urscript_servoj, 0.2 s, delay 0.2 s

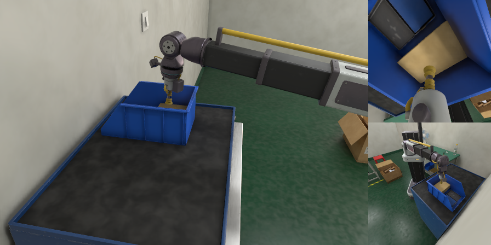R joints -34 96 144 138 0 -91 -167, 693 430 98, 7 5 -100, 35 -94 -2, 40. Torso joints 670. Camera -29 873 510, 71 -50 -50, -56 -83 2
servoj([-0.5887, 1.6764, 0.144, 0.138, 0.0015, -1.5918, -2.9069])
rq_move(0)
set_torso([0.670])

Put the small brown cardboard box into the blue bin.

servoj([-0.5890, 1.7982, 0.107, 0.101, 0.0006, -1.4671, -2.9067])
